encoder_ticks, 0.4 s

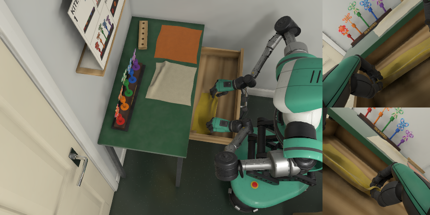R joints 31 82 -64 141 -18 -54 93, 421 -215 707, 34 3 -94, 94 9 34, 0, tips 17 40 122, 23 54 125, 6 53 124, -10 43 56, -22 42 51. L joints 101 16 -126 126 10 -91 123, 423 -19 709, 35 -4 -94, -93 11 -35, 0, tips 17 -38 124, 24 -52 126, 7 -52 125, -10 -43 56, -22 -42 51. Torso joints 147. Base. Camera 542 682 2293, 9 -44 -89, -99 -17 -2
2396,2981,1323,3648,1839,1438,3109,0,17,40,122,23,54,125,6,53,124,-10,43,56,-22,42,51,3195,2235,609,3481,2166,1007,3451,0,17,-38,124,24,-52,126,7,-52,125,-10,-43,56,-22,-42,51,147,0,0,2048

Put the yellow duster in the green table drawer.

2363,2974,1301,3640,1775,1431,3143,0,17,47,120,22,46,122,6,48,122,-11,42,56,-21,41,51,3169,2214,584,3474,2143,988,3477,0,16,-51,119,22,-44,123,6,-44,122,-11,-42,56,-21,-41,51,149,0,0,2048
